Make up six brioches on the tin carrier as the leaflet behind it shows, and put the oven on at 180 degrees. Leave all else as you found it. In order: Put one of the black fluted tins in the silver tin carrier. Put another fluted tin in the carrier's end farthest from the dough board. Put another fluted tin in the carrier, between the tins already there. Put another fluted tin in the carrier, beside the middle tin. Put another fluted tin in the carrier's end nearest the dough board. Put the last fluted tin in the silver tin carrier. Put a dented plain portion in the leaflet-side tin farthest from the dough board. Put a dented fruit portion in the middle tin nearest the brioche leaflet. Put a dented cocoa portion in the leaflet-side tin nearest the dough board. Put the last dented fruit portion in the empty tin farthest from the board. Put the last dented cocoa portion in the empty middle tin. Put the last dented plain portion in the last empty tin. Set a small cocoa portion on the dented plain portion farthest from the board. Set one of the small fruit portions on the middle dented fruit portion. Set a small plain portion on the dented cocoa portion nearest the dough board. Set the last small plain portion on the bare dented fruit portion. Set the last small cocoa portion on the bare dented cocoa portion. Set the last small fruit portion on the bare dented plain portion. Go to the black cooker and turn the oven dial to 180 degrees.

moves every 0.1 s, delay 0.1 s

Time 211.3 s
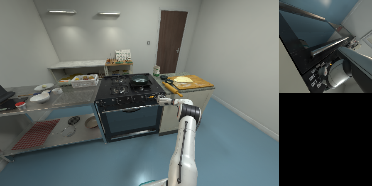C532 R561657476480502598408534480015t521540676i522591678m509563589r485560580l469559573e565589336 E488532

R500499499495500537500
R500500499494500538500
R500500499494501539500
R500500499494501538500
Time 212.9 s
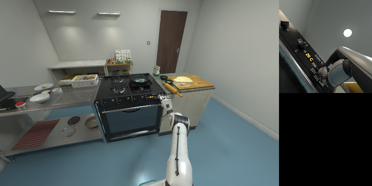C532 R561657476479500598469405493016t521540676i521591678m509564588r486561579l469559573e563618345 E488532

Rt502514496i502486496
Rt501505499i501495499
Rt500499500i500501500
Rt500498500i500501500
Rt500498500i500501500
Rt500498500i500501500
Rt500495500i500505500m500499502r500499502l500499502
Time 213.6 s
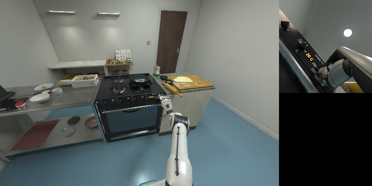C532 R561657476479500598468405493020t521538677i521594679m509564589r486561579l469559573e563618345 E488532

R500498499t500492500i500510499m500501506l500500504
Ri500508499m500499506r500497508l501497507
Ri500503500m500500508r500498506l501499504
R500499498m499500508l502497505
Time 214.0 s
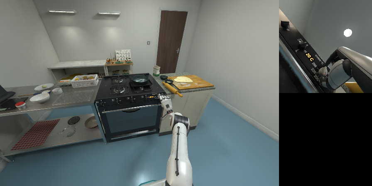C532 R561657476479500598468405493031t521531677i521603678m509564594r486559583l469558577e563618345 E488532

R501499492m499499508r500500503l501498504
R503498484m500498506r500500503
R505498473r500500503l500500503
R506498465r500500503
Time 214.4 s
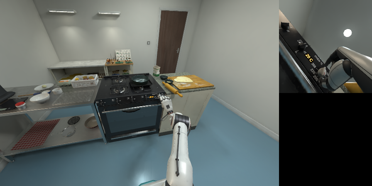C532 R562657471479500598468405494031t521530677i521603678m509561604r486558590l470555583e565612343 E488532

R508498461r500500503
R508498462
R507498466
R505498472
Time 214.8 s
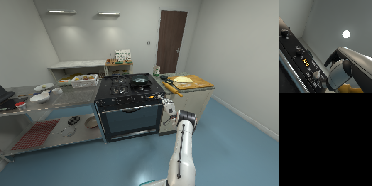C532 R565657457480501598468405494031t521530677i521603678m509561605r486558593l469555584e568604341 E488532

R504499481
R503499487
R501499493
hold
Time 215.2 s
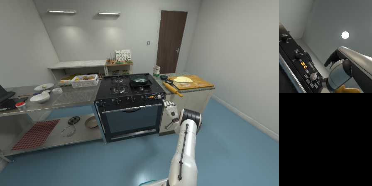C532 R567657447479501598468405494031t521530677i521603678m509561605r486558593l469555584e571600338 E488532

hold
hold
hold
hold
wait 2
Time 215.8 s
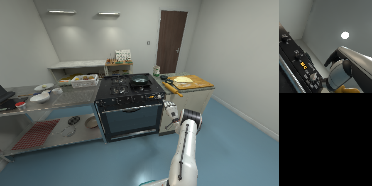C532 R567657447479500598469405493031t521530677i521603678m509561605r486558593l469555584e571600338 E488532

hold
hold
hold
hold
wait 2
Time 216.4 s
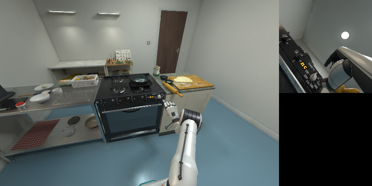C532 R567657447479500598469405493031t521530677i521603678m509561605r486558593l469555584e571600338 E488532

hold
hold
hold
hold
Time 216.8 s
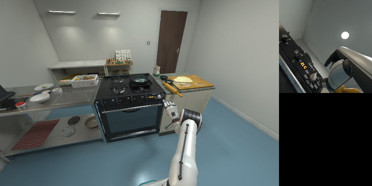C532 R567657447479500598469405493031t521530677i521603678m509561605r486558593l469555584e571600338 E488532

done
